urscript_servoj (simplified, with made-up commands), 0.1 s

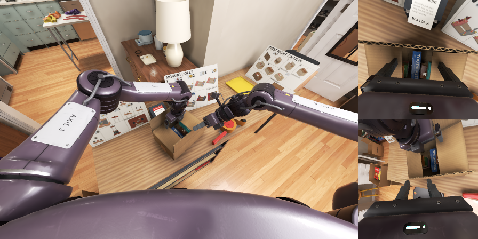R joints 78 62 -90 115 -51 13 -71, 439 -94 257, 3 64 -77, 58 -64 -50, 45. L joints 89 1 -118 65 -68 -1 19, 556 33 134, 15 15 -98, 68 -73 -1, 110. Torso joints 799. Base. Head 0 54. Camera 129 -2 750, 58 0 -81, 0 -100 0
right: servoj([1.3689, 1.0759, -1.5635, 2.0028, -0.8818, 0.2331, -1.2440])
right: rq_move(151)
left: servoj([1.5497, 0.0117, -2.0620, 1.1272, -1.1850, -0.0136, 0.3330])
left: rq_move(0)
set_torso([0.799])
set_base([0.000, 0.000, 0.0000])
set_head([0.0017, 0.9437])

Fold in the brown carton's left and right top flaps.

right: servoj([1.3693, 1.0665, -1.5633, 1.9934, -0.8823, 0.2336, -1.2435])
left: servoj([1.5472, 0.0113, -2.0640, 1.1246, -1.1814, -0.0148, 0.3316])
set_head([-0.0011, 0.9434])
